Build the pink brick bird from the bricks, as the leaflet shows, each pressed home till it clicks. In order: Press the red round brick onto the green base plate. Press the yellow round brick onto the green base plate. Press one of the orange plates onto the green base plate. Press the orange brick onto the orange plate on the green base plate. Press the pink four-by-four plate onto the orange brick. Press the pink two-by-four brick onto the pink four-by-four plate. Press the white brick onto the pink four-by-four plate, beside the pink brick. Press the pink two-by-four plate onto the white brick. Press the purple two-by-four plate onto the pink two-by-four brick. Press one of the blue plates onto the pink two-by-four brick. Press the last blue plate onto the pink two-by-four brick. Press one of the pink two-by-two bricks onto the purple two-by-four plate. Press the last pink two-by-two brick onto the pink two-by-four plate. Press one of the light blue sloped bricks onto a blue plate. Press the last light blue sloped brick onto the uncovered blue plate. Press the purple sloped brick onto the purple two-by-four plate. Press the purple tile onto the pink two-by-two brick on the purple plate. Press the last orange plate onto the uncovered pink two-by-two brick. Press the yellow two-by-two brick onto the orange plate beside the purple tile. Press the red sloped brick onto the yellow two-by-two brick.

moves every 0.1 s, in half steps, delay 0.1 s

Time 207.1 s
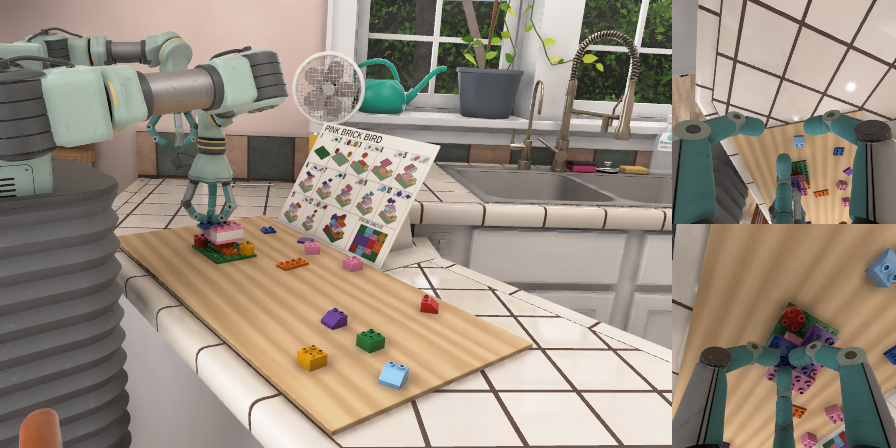C516 R434591548496600498580504559013t500486633i512507633m488507633e466513488 L398563618500600500558500581047t500531633i527484632m473484633e331508595

R499462497
R499458497
R498466496
hold
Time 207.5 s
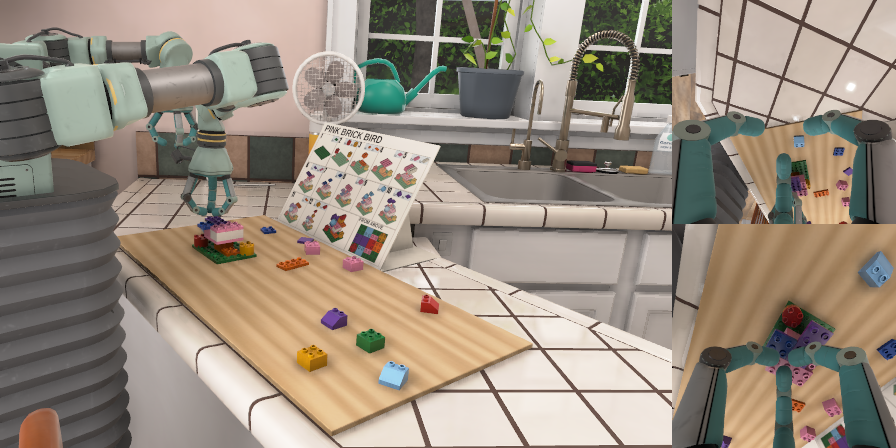C516 R434586548497600498580504559012t500486633i512507633m488507633e465509487 L398563618500600500558500581047t500531633i527484632m473484633e331508595

hold
hold
hold
B500499497
B501495487
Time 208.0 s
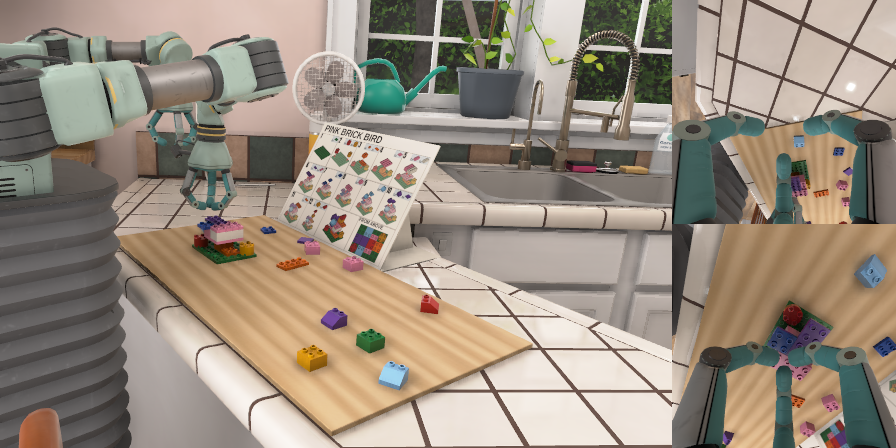C516 R434585548496600498580504559012t500486633i512507633m488507633e465508487 L398563618500600500558500581047t500531633i527484632m473484633e331508595

B501490472
R504498493 B501485456
B501481443
B502477432
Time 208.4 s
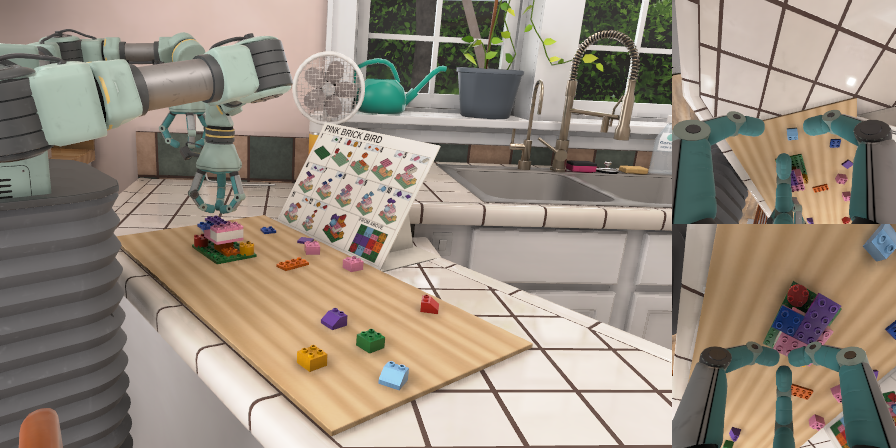C516 R445585539496600498585504552012t500486633i512507633m488507633e472508471 L415563611500600499565500576047t500531633i527484632m473484633e351508594

B502474425
B502473421
B501473421
B501474424
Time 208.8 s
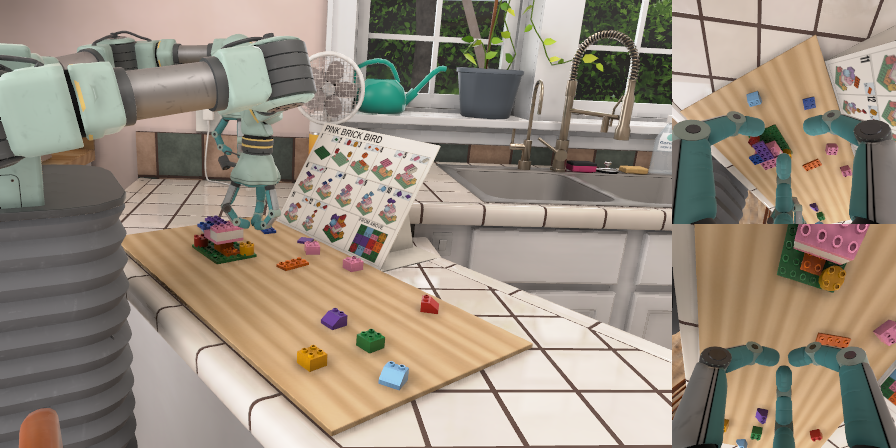C516 R467585511496600499594504533012t500486633i512507633m488507633e479508439 L453563588500600500580500560047t500531633i527484632m473484633e387508584

B501476430
B501480440
B501484452
B501489467
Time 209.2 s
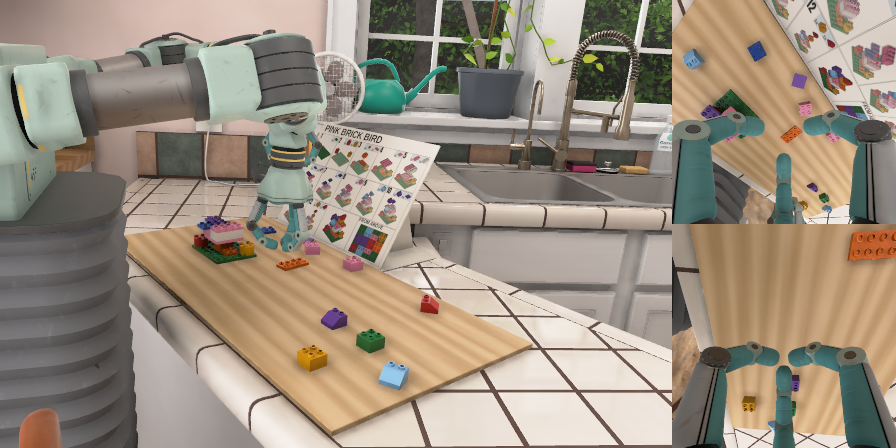C516 R481585483496600500599504515012t500486633i512507633m488507633e480508412 L482563561500600500589500545047t500531633i527484632m473484633e413508572

B501494483
hold
hold
hold
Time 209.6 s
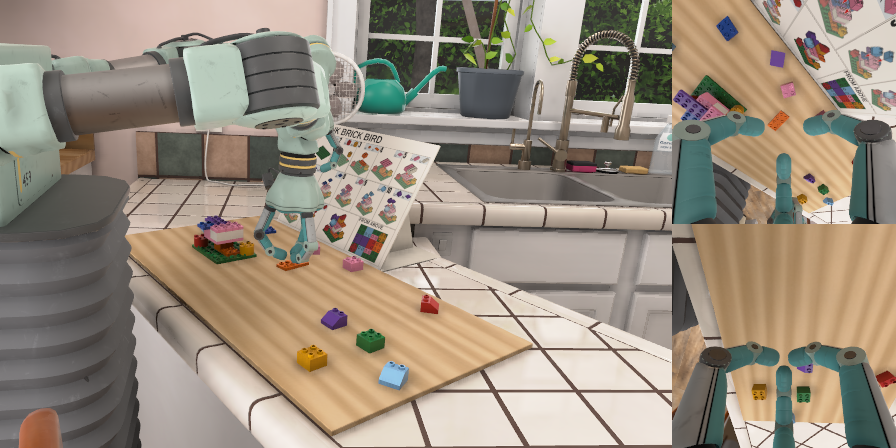C516 R483585476496600500599504511012t500486633i512507633m488507633e480508408 L488563554500600500591500541047t500531633i527484632m473484633e418508569

hold
hold
R500484481500506500500 L490496508
R502470466500512500500 L481502528
